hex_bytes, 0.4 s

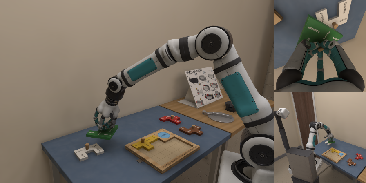R -153 446 881, -32 92 24, -75 -40 53, 13, tips 0 -14 146, 13 -5 146, 9 12 146, -8 12 146, -12 -4 146. Base. Camera 561, 1 29 96, 100 -3 0

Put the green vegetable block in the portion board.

4F24016507F294C4C5FFF800800800800800800800800800800800800800800800800800800
